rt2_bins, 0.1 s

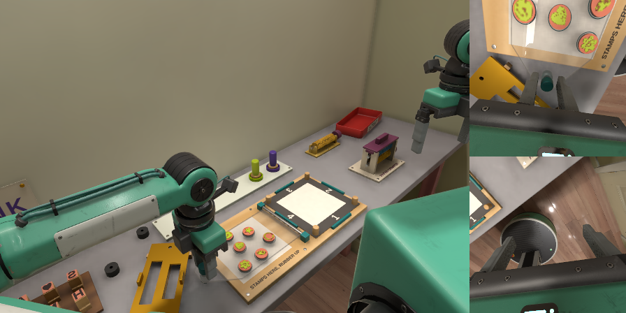R 465 -274 177, 0 0 -100, 0 -100 0, 110. L 414 275 38, 0 0 -100, -91 -41 0, 30. Camera 2 282 518, 84 -17 -51, -24 -97 -7

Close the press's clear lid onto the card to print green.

0 128 128 128 128 128 128 0 128 128 128 128 128 128 211
